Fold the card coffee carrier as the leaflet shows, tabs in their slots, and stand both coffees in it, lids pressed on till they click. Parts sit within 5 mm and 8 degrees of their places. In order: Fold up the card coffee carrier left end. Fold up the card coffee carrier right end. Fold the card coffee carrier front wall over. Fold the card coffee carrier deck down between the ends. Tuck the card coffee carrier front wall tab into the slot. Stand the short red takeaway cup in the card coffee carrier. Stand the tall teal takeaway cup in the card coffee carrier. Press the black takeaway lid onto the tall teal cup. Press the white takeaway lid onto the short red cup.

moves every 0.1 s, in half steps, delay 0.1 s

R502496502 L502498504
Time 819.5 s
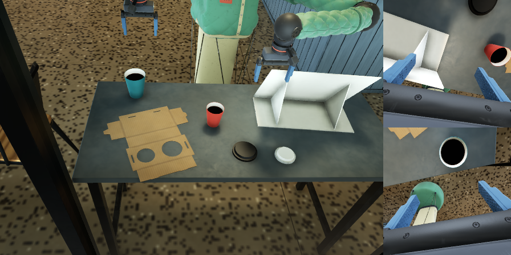C546 R454659532500600500400500493110e373625627 L583670481500600500400500493110e685633555

B500498501
L502496502 B501493503
B503487506
B504480509
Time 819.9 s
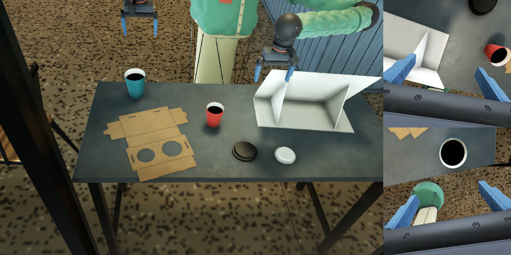C546 R454658531500600500400500492110e372625626 L583670481500600500400500492110e684633555

R498500502 B505474511
B507467514
B508462516
B509457519
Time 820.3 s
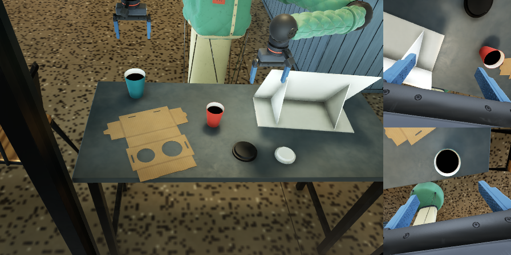C546 R447659524500600500401500489110e364625618 L578670478500600500401500489110e677633556

B510453521
B510450522
B511446523
B511446523
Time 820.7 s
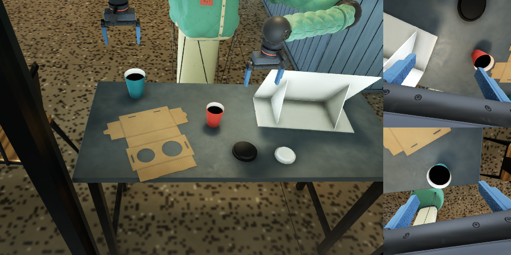C546 R438659512500600500402500483110e349625600 L571670474500600500402500482110e666633558

B512444524
B512444524
B511446523
B511447523
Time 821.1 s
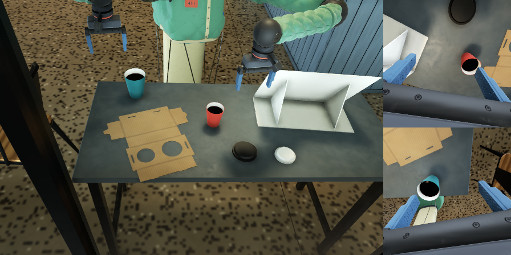C546 R427659497500600500403500476110e333625579 L563670468500600500403500476110e652633558

B511450522
B510453521
B508458518
B507464516
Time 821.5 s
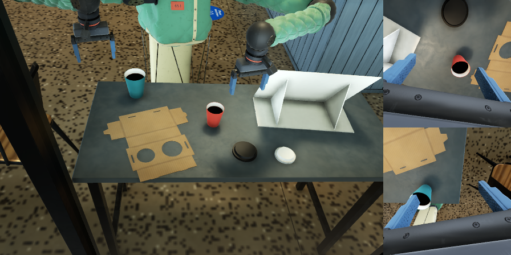C546 R420659482500600500405500470110e320624558 L557670463500600500405500470110e640633559

B507469513
B505474511
B503482508
B502488505
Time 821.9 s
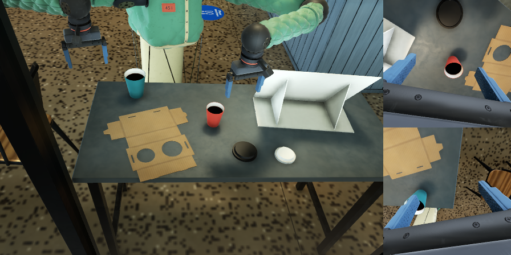C546 R415659474500600500406500466110e312624545 L553670460500600500406500466110e632633559

hold
hold
hold
hold
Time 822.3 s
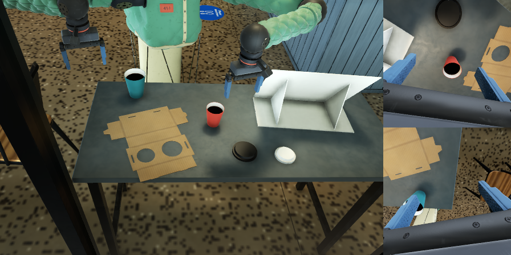C546 R414659473500600500406500466110e310624542 L552670459500600500406500466110e630633558

hold
hold
hold
hold
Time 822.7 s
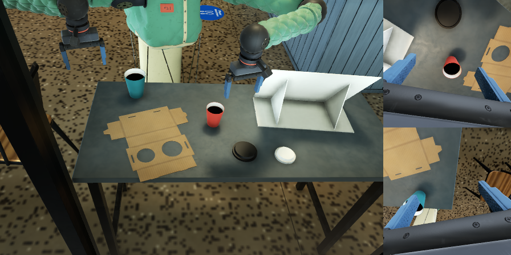C546 R414659473500600500406500466110e310625542 L552670459500600500406500466110e630633558

hold
R505508503500500500480 L490504510500500500480
R512526501 L476512517
R521552499 L452526530
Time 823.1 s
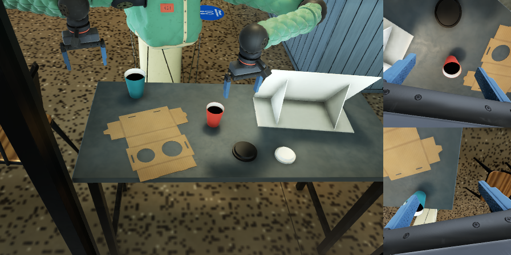C546 R415661473500600500406500466107e310625542 L551671460500600500406500466110e630633558

R530570496500498500500 L436536539500498502500
R535582498500498498500e521496470 L424544546
R537586498e524494468 L422546548
R539588499498498498500e526496465 L419546549
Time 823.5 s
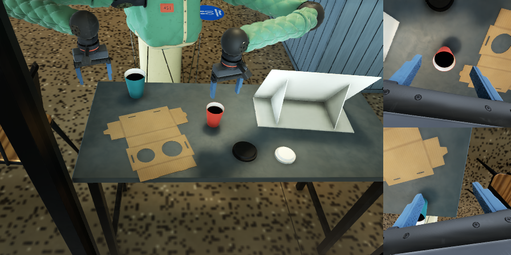C546 R421677472501600501406501465090e313625538 L536680468500600500406500465090e628637556

R539592499e530500460 L419546551500498502500
R540590497e532500456 L417546551
R536588496500498498500e535504455 L419546549
R529586498e532506460 L422546548500500502500
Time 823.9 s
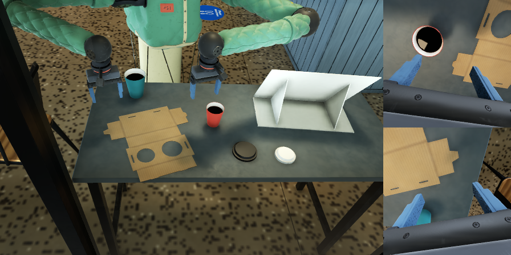C546 R429697470501600501407501464090e318625531 L519690478499600500407499464090e623642551

R522582501498498498500 L422546548
R514562501e518520473 L419546551500498502500
R506538501e510526482 L419544549
R502514502e505522489 L431552542500498502500
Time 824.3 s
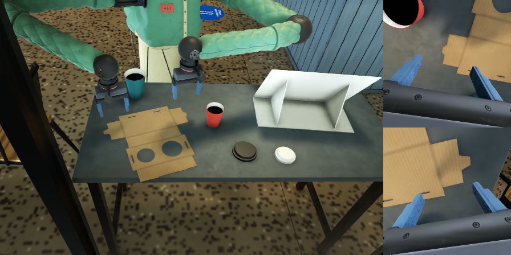C546 R433712470502600501407502463090e322628526 L502700488499600500407499463090e616647546

Re506510491 L445560535
L468552522
L489540512500500502500
L499518504
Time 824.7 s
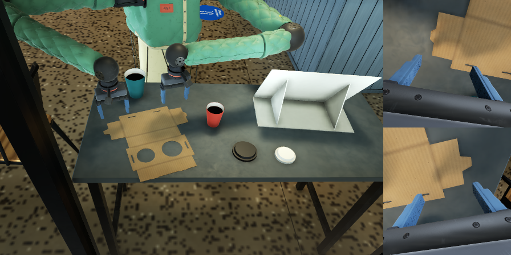C546 R433714470502600501407503463090e322631525 L492712493498600500407498462090e610654541

hold
hold
hold
hold
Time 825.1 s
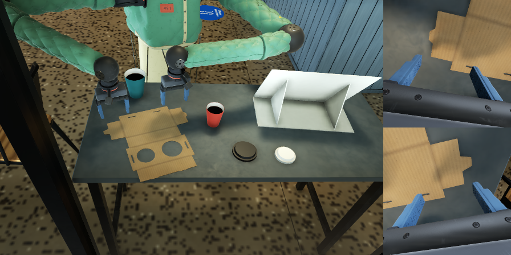C546 R433714470502600501407503463090e322631525 L491714494498600499407497462090e610656541

hold
R501494504 L503496503
R503494505 L503494505
hold
hold
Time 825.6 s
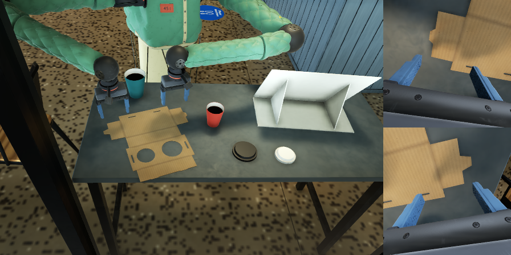C546 R433713470502600501407503463090e322631526 L492714494497600499407497462090e610656542

hold
R500522502 L500524502
R500546502e510532484 L498548502
R502556502 L498556500
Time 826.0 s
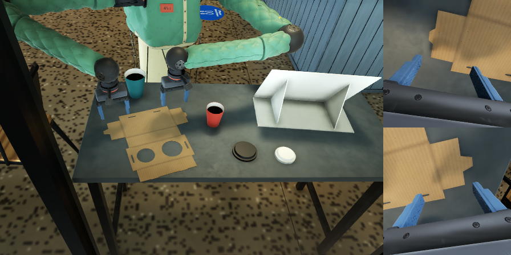C546 R433717470502600501407502463090e322631525 L492717494498600500407498462090e610657542

R502550502 L498548500
R503536505 L498538502
R507524506 L498526502
R511510507 L492512500
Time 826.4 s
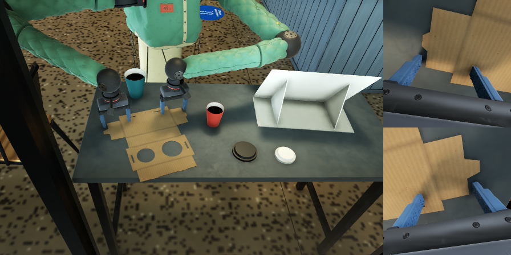C546 R434727470502600501407503463090e323636523 L491727493498600500407498462090e609663541

R515500507 L488504497
R513498507 L488500497
R507492504 L494494499
R507484504 L496486501
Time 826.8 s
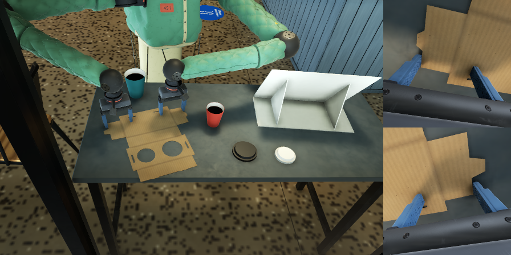C546 R435728471502600501407502463091e324637522 L489728493498600500407498462091e607663540

R509474506 L494476501
R512466509 L490466500
R518460510 L484460496
R526462514 L477462495
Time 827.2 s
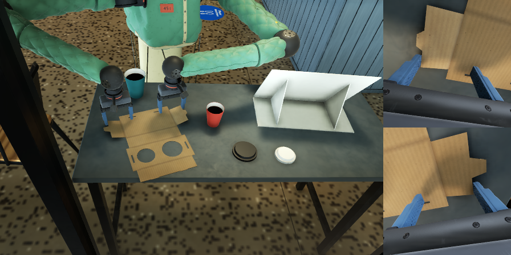C546 R436723471501600500407501463092e324636522 L488723492499600500407499462092e606661540

R524468514 L477468495
R502480502e505494497 L500480502
R473498492e489502512 L528498512
R466522488500500498500 L537522517
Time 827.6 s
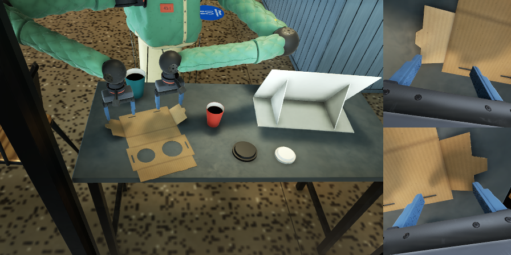C546 R437718472502600500407502463090e325634521 L487718492498600500407498462090e604658538

R477544495500500502500 L528542514500500500500
R490550498499500504500 L513544507501500496500
R500540500 L500528500
R503522503 L496512501
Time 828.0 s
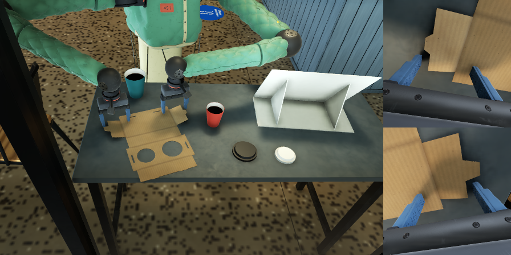C546 R433727470500600500407501463090e323636523 L492726494499600500407499463090e609662541

R501508504498500502500
hold
hold
L494494499499500506500
